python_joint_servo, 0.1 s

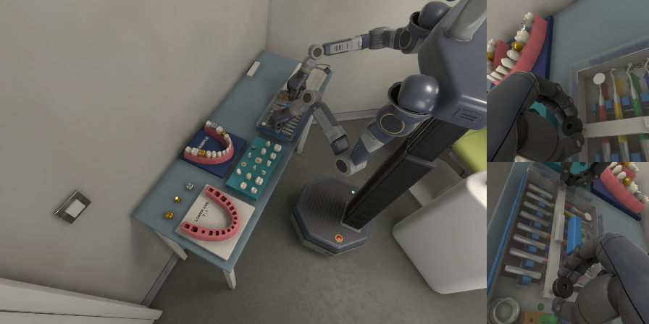R joints 58 58 -98 84 86 -54 -51, 467 -158 73, -1 -1 -100, 33 95 -1, 23, tips 15 29 124, 24 67 126, 6 67 126, -10 40 66, -21 39 60. L joints -18 12 -15 93 -26 -83 53, 470 68 73, -1 1 -100, -93 -36 1, 19, tips 17 -31 124, 23 -65 125, 6 -65 125, -10 -40 63, -21 -39 57. Torso joints 711. Base. Camera 253 869 1025, 24 -48 -84, -89 -45 0
right.servo_j([1.014, 1.010, -1.718, 1.471, 1.509, -0.936, -0.891])
right.gripper.move(0.023)
right.move_thumb(0.015, 0.029, 0.124)
right.move_index(0.024, 0.067, 0.126)
right.move_middle(0.006, 0.067, 0.126)
right.move_ring(-0.010, 0.040, 0.066)
right.move_little(-0.021, 0.039, 0.060)
left.servo_j([-0.316, 0.213, -0.270, 1.630, -0.462, -1.456, 0.918])
left.gripper.move(0.019)
left.move_thumb(0.017, -0.031, 0.124)
left.move_index(0.023, -0.065, 0.125)
left.move_middle(0.006, -0.065, 0.125)
left.move_ring(-0.010, -0.040, 0.063)
left.move_little(-0.021, -0.039, 0.057)
torso.move(0.711)
base.move(0.000, 0.000, 0.000)

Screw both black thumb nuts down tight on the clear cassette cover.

right.servo_j([1.111, 0.966, -1.792, 1.627, 1.146, -0.805, -0.333])
right.gripper.move(0.006)
right.move_thumb(0.016, 0.039, 0.121)
right.move_index(0.023, 0.062, 0.124)
right.move_middle(0.006, 0.063, 0.123)
right.move_ring(-0.010, 0.040, 0.064)
right.move_little(-0.021, 0.039, 0.057)
left.servo_j([-0.213, 0.134, -0.243, 1.713, -0.255, -1.264, 0.474])
left.gripper.move(0.004)
left.move_thumb(0.015, -0.042, 0.121)
left.move_index(0.023, -0.060, 0.124)
left.move_middle(0.006, -0.057, 0.122)
left.move_ring(-0.010, -0.040, 0.061)
left.move_little(-0.020, -0.040, 0.055)
